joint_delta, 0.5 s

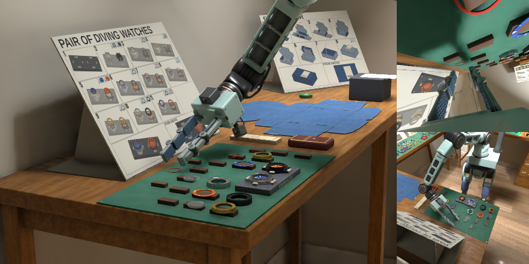R joints 16 69 -11 71 76 74 42, 667 4 35, 29 81 -51, -94 34 1, 39. Torso joints 435. Base. Camera 89 1231 399, 39 -89 -23, -92 -39 -2

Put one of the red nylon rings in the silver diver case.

R508612491248413636576500 B500500500
